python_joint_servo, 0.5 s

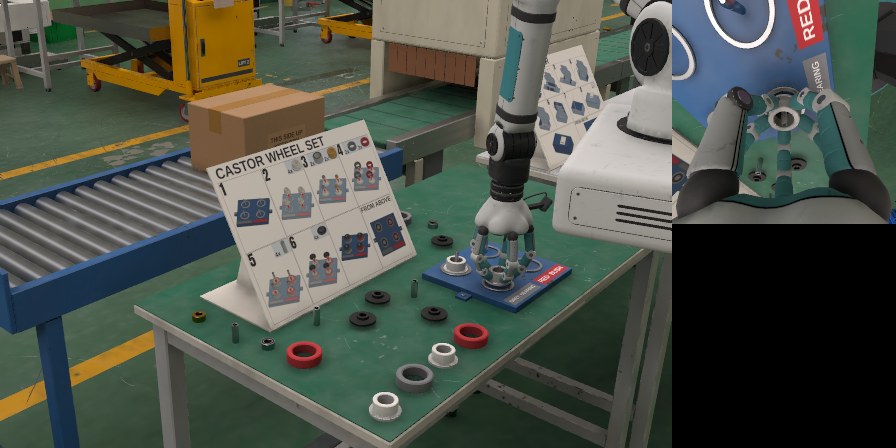R joints 48 59 113 0 8 -138, 339 -309 45, 0 0 -100, 0 100 0, 32, tips 0 -24 146, 23 -8 147, 15 19 146, -14 20 146, -23 -7 146. Torso joints 876. Base. Camera 20 1066 722, 40 -83 -39, -90 -44 1
arm.servo_j([0.837, 1.028, 1.978, -0.001, 0.137, -2.407])
arm.gripper.move(0.032)
arm.move_thumb(0.000, -0.024, 0.146)
arm.move_index(0.023, -0.008, 0.147)
arm.move_middle(0.015, 0.019, 0.146)
arm.move_ring(-0.014, 0.020, 0.146)
arm.move_little(-0.023, -0.007, 0.146)
torso.move(0.876)
base.move(0.000, 0.000, 0.000)

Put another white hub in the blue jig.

arm.servo_j([0.838, 1.056, 1.962, -0.004, 0.125, -2.405])
arm.gripper.move(0.030)
